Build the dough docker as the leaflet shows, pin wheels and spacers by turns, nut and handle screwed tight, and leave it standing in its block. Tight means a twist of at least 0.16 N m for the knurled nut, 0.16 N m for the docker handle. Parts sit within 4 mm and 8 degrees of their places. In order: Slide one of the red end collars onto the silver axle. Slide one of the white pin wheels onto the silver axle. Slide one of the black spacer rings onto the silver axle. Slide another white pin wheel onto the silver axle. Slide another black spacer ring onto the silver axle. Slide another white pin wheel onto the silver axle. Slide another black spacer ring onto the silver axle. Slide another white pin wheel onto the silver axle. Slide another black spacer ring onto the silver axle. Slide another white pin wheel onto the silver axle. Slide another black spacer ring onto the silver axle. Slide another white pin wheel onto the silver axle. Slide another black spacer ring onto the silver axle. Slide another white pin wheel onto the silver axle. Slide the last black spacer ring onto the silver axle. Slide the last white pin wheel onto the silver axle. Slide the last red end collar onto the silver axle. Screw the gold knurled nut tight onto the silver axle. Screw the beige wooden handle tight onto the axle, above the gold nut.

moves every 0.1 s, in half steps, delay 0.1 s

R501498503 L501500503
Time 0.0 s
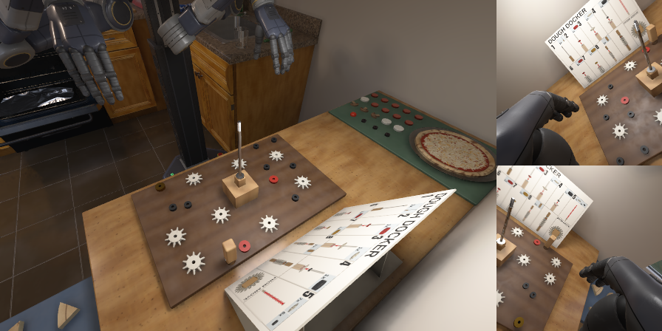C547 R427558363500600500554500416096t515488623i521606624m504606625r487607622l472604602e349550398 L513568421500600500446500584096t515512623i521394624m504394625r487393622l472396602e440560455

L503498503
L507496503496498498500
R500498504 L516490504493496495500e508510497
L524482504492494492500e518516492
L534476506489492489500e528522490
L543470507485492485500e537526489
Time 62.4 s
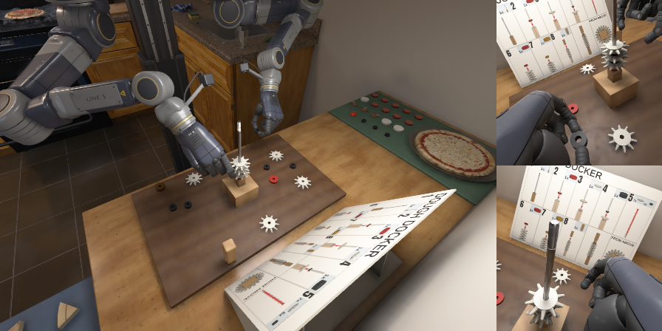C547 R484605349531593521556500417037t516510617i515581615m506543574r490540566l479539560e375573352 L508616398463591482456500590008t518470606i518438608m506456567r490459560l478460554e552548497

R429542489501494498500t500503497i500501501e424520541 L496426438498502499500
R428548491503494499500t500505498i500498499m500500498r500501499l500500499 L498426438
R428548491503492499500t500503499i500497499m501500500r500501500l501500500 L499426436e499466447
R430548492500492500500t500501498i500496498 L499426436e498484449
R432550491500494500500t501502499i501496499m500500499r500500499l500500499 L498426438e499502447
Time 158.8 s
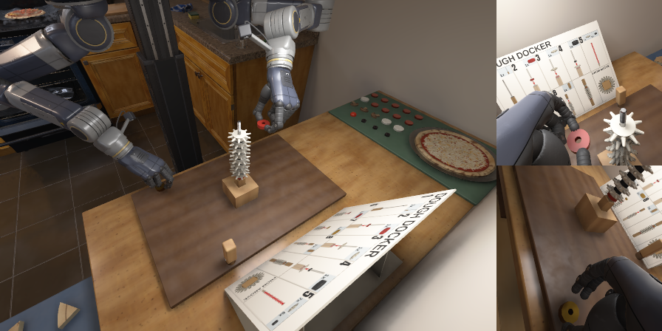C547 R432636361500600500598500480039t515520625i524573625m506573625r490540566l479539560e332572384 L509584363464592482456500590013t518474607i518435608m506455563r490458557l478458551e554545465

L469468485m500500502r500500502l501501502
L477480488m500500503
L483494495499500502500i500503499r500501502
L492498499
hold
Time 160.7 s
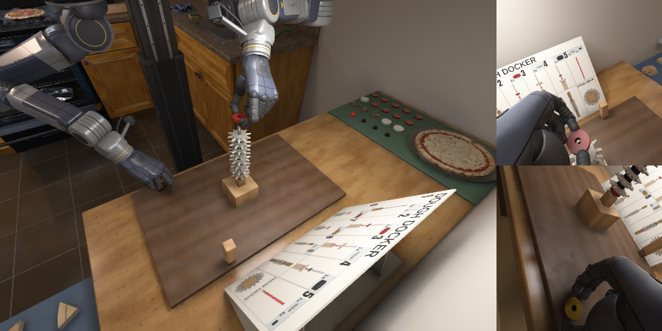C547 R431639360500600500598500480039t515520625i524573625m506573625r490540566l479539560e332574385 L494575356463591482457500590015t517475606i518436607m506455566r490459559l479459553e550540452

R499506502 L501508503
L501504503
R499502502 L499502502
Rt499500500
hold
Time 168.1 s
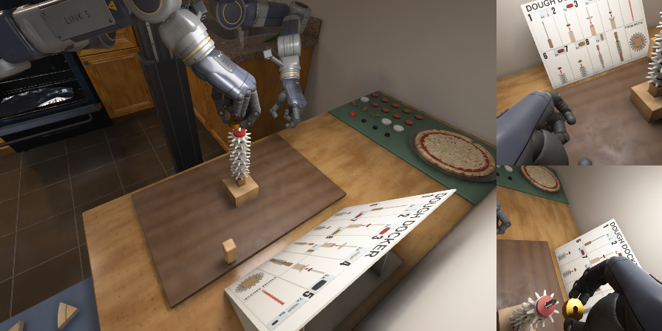C547 R494569350500600500598500482022t515526624i524562625m507563626r490543555l478542551e392535346 L526608401466591478445500583029t516484607i516422608m506456574r490460566l478461559e546559512

R505502528e508490501
R503504523
R502506512
R500510504
R497510501
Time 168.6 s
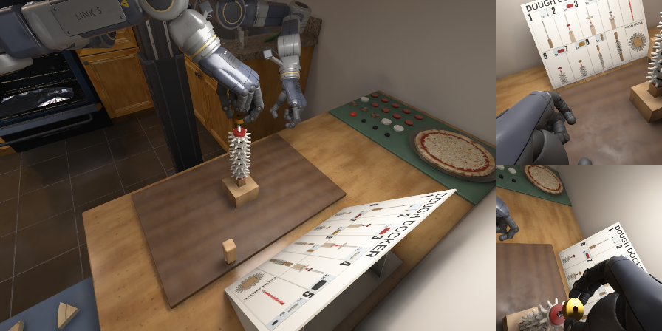C547 R495570356500600500598500482022t515526624i524562625m507563626r490543555l478542551e394534346 L526608401466591478445500583029t516484607i516422608m506456574r490460566l478461559e546559512

R497506501
R497504501t502510498m499495498
hold
hold
hold
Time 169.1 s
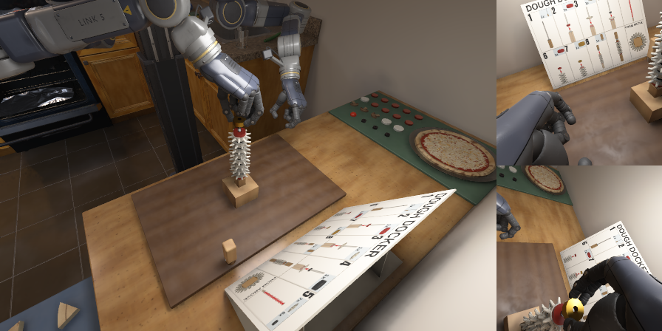C547 R495572356500600500598500482022t516525624i524562625m506563625r490543555l478542551e394535346 L526608401466591478445500583029t516484607i516422608m506456574r490460566l478461559e546559512

R497506501
R497512501
R497516501
R497518501
R497514501
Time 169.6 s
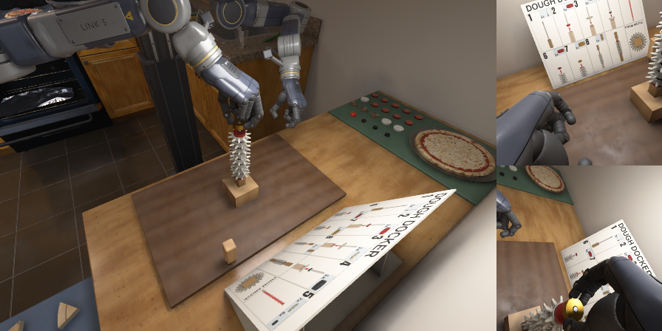C547 R495574356500600500598500482022t516525624i524562625m506563625r490543555l478542551e393536346 L526608401466591478445500583029t516484607i516422608m506456574r490460566l478461559e546559512

R497508503500502500500
R494504504500512500500
R492504503500528500500t500511498
R495504502500556500500t501513497i499494498m500495498
R497504503502582501500t502514497m500494498
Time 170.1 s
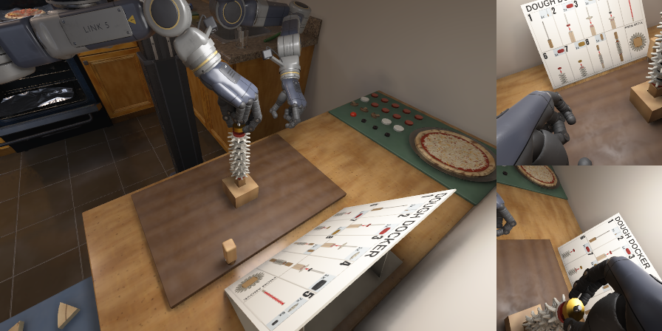C547 R495577356500600500596500471022t515526624i524562625m506563625r490543555l478542551e393536346 L526608401466591478445500583029t516484607i516422608m506456574r490460566l478461559e546559512

R497504503502596501500m500493498
R498502504499602502500
R499502502499604502500e599470529
R499502502500604500500
R497502501499604502500e598492540
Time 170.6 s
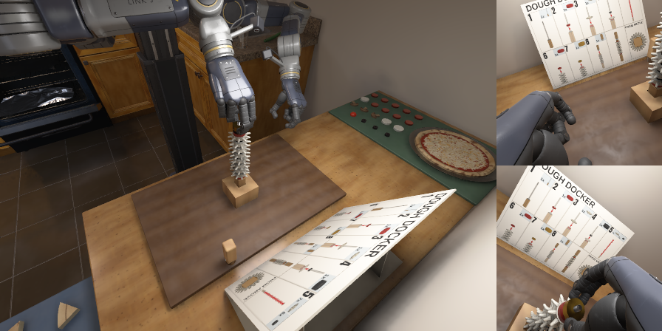C547 R495577356500600501539500408021t515526624i524562625m506563625r490543555l478542551e411525350 L526608401466591478445500583029t516484607i516422608m506456574r490460566l478461559e546559512

R497502503499604502500e593492546
R498502504499604502500e584482553 Le503494497
R498502504499602502500e575478558
R498502504500588500500e561474556
R499500502500568500500e545470554
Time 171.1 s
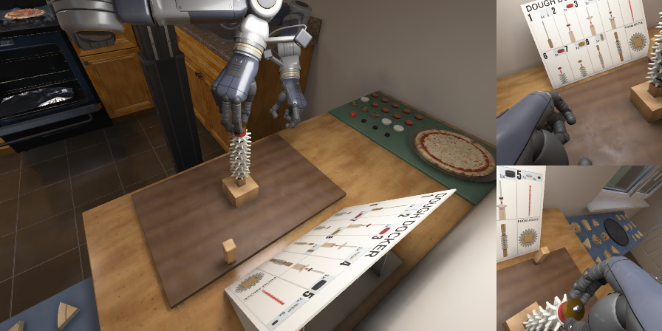C547 R495577356500600500445500417021t515526624i524562625m506563625r490543555l478542551e435521363 L526608401466591478445500583029t516484607i516422608m506456574r490460566l478461559e546558512

R497500501500540500500e528480536
hold
Rt503512497
Rt503513497
Rt502511497i499494499m500494498
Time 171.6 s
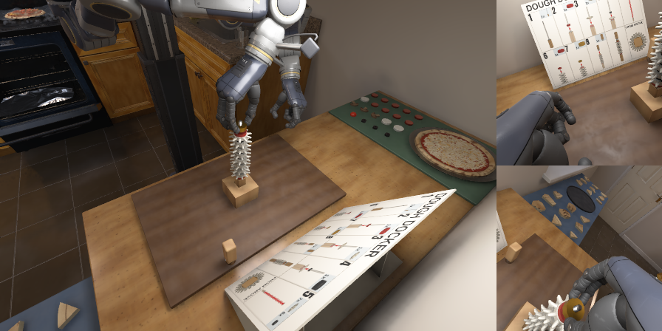C547 R495577356499600500421500439021t515526624i524562625m506563625r490543555l478542551e440516371 L526608401466591478445500583029t516484607i516422608m506456574r490460566l478461559e546558512

R499500502500496500500t500505499i499498499m500498499
R499500502500492500500t499500500i500501500m500501500
R497502501501476498500t499498500i500502500m500502500e486500487
R496502500501454498500t499497500i500503500m500503500e472498475
R496500500500428500500t500496500i500503500m500504500e454500461
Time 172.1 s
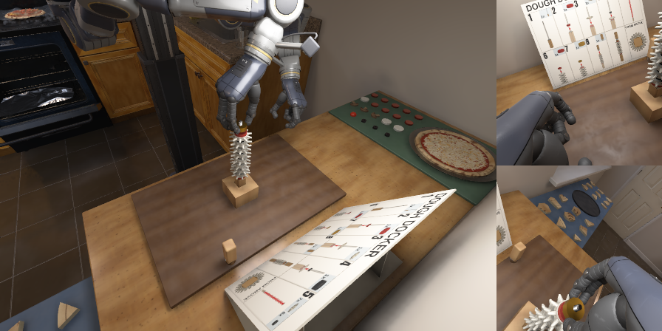C547 R495577357500600500427500432024t516525624i524564625m507565626r490543555l478542551e439516369 L526608401466591478445500583029t516484607i516422608m506456574r490460566l478461559e546558512

R495498502500406500500t500496500i500506500m500507500r500498504l500499503e437506449
R495498502501396498500t500499500i500505500m500505500e421512445
R496498500501394498500r500498507l501498506e412520445
R496498500500392500500r500500504l500499503e408538446
R496498500500392500500r500500502
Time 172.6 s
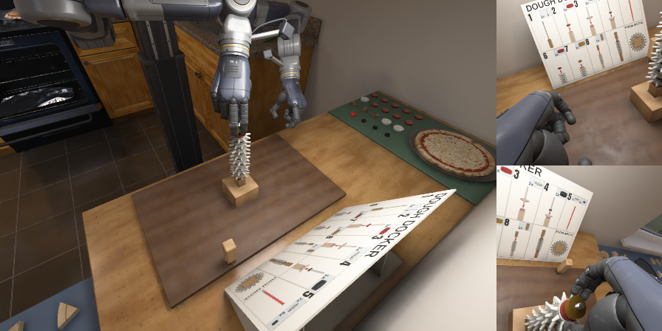C547 R495577357500600500495500400035t515521624i524570625m507571625r490542559l478541553e420518356 L526608401466591478445500583029t516484607i516422608m506456574r490460566l478461559e546558512

R496500500501396498500r500500502l500500502
R496500500501398498500
R497500501501402498500e428552480
R498500499501408498500r500500502l501500502
R498500499502414501500
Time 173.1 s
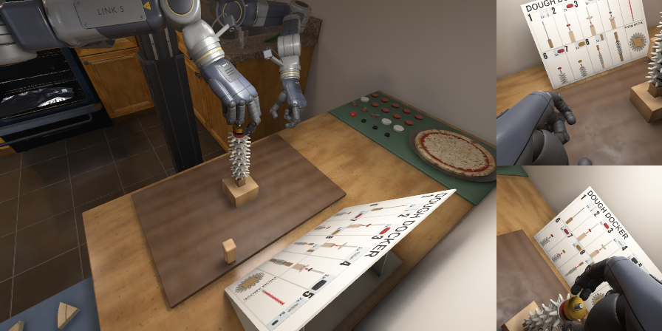C547 R495577357500600499587500451034t515522624i524571625m507572625r490541564l478540558e396531347 L526608401466591478445500583029t516484607i516422608m506456574r490460566l478461559e546558512

R498500499502414501500
R498500499503414499500r500499501e512554497
R498502499500412500500l500499500e532534501
R497500501500408500500
R499498502500402500500e575516508
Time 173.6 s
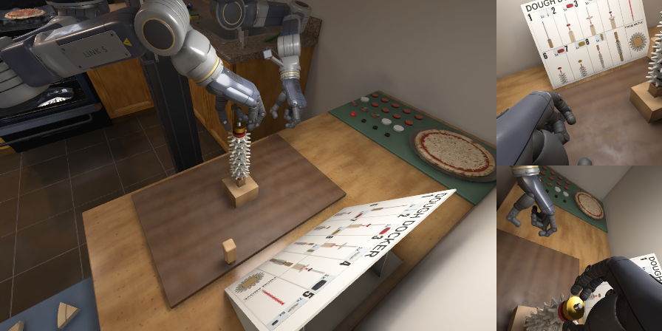C547 R495577356500600500595500531034t515522624i524571625m507572625r490540566l479539559e396545345 L526608401466591478445500583029t516484607i516422608m506456574r490460566l478461559e546558512

R499500502500396500500
R499498502498402499500e599488523
R499500502498420499500
R497498501500446500500
R496498500500476500500
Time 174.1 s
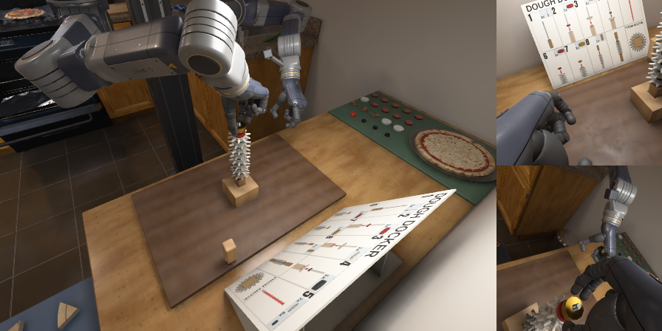C547 R495577356500600500535500594034t515522624i524571625m507572625r490540566l479539559e419545350 L526608401466591478445500583029t516484607i516422608m506456574r490460566l478461559e546558512

hold
hold
hold
hold
Rt500504500i500497500m500496500
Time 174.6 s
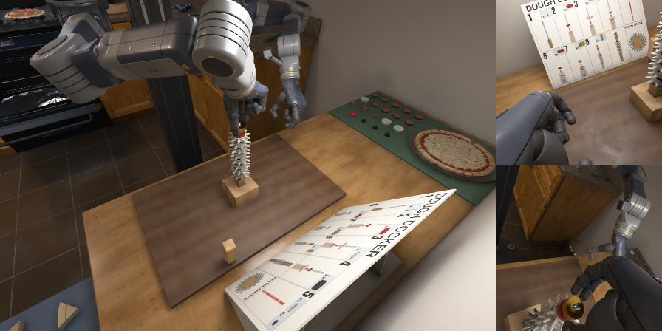C547 R495577356500600501525499597034t515522624i524571625m507572625r490540566l479539559e422545351 L526608401466591478445500583029t516484607i516422608m506456574r490460566l478461559e546558512

R499500502499502502500t500512500i500488500m500488500
R497500501500506500500t500512500m500488500
R497498501500512500500t500502499i499499499m500499499
R496500500500530500500t501510497i498498498m499499498r500500498l500501499e471502487
R496500500498550499500t502518494i498494497m499496496r500500497l501500497
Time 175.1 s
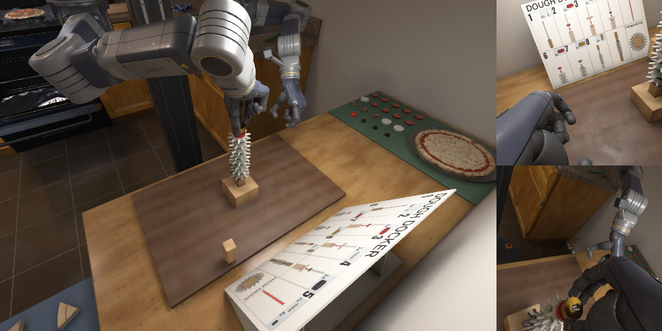C547 R495577356500600500530500595023t515526625i525565626m507564626r490540566l479539559e421545351 L526608401466591478445500583029t516484607i516422608m506456574r490460566l478461559e546558512

R493498501498576499500t502515496
R495498502501596498500t503512497m500496498r500500497l501501497e405506477
R497498503501602498500t504513496i499491497m500495498r500500497l501500497
R497498503501600498500t504517495i498490497m500494498
R498498504501594498500t505518494i498490497r499500497l500500498e446456499
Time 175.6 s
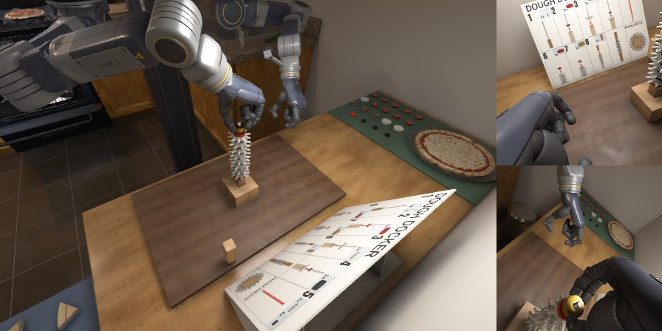C547 R495577356499600500587501550021t513529624i524566625m506564624r491540562l479540555e400546345 L526608401466591478445500583029t516484607i516422608m506456574r490460566l478461559e546558512

R498498504498590499500t505519494i498488497m500492498l500500498
R498498504500588500500r500501497
R498498504501586498500r500501498l500501498
R499498502500586500500e534472506
R499498502500594500500e568500505
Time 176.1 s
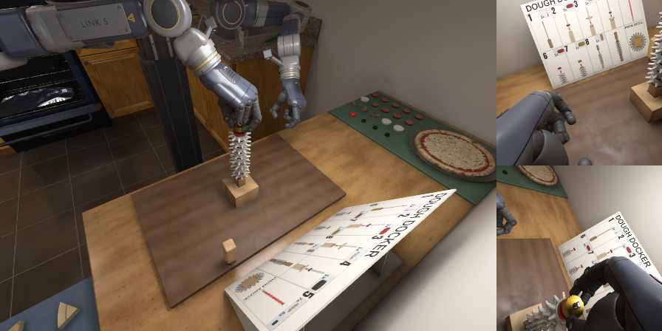C547 R495577356500600500594500467020t514529624i524566625m506563625r490540558l479540552e393530347 L526608401466591478445500583029t516484607i516422608m506456574r490460566l478461559e546558512

R501498503500604500500r500501499l500501499
R501498503500608500500e600472525
R501500503499610502500e605464538
R499498502499610502500t505520494r499501499l500501500e605476545
R499498502499610502500e600498545
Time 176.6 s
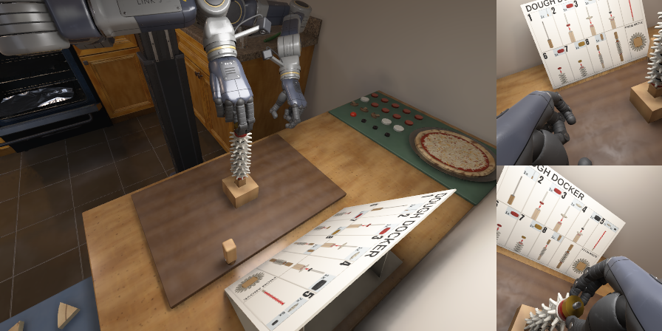C547 R495577356501600500526500403020t514529624i524566625m506563625r490541557l478541551e415525352 L526608401466591478445500583029t516484607i516422608m506456574r490460566l478461559e546558512

R499500502501610503500e592488554
R497500501501608503500e581478560
R497500503501592503500e564472560
R497498503502572501500e548468555
R497498501500542500500e529478539
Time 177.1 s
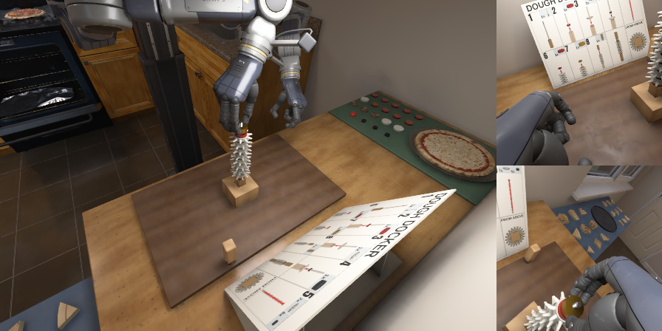C547 R496577356500600500439500421020t514529624i524566625m506563625r490542556l478542551e437520366 L526608401466591478445500583029t516484607i516422608m506456574r490460566l478461559e546558512

R497498501500514500500t506518495m500494498r500501500
Rt505513496i498491497m500497498
hold
Rt504512497i498492498m500497499
R497498501500496500500t501505499i500496499m500499500
